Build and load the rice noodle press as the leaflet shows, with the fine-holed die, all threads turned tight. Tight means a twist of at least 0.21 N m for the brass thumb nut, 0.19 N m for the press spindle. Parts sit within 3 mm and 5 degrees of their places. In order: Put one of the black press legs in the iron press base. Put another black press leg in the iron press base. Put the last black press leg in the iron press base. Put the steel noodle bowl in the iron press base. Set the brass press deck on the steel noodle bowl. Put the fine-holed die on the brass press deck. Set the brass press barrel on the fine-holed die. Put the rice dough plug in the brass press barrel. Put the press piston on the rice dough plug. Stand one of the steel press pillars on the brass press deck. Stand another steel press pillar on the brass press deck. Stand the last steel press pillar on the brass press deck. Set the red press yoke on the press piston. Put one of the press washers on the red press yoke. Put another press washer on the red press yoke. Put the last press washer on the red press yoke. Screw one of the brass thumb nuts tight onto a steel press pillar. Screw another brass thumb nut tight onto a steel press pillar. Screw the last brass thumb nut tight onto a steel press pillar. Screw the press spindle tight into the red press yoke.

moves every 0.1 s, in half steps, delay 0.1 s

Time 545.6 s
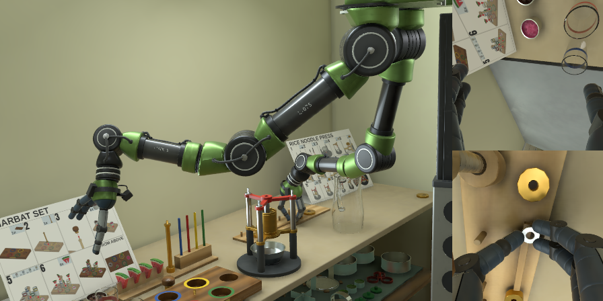C511 R554679786500600500588500452009t500488643i512514646m488513646e616604708 L404617594451587507551535421126t500575645i512426647m488426647e508572595

hold
hold
Ri500489495m500489495
R502506498
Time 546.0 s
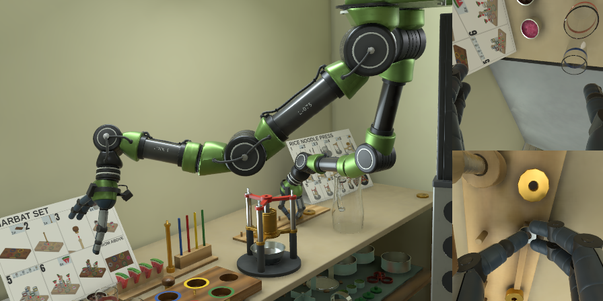C511 R554679786500600500588500452001t500492641i512510645m488510645e616604707 L404617594451587508551535421126t500575645i512426647m488426647e508572595

R502504498
R504502498
hold
hold
hold
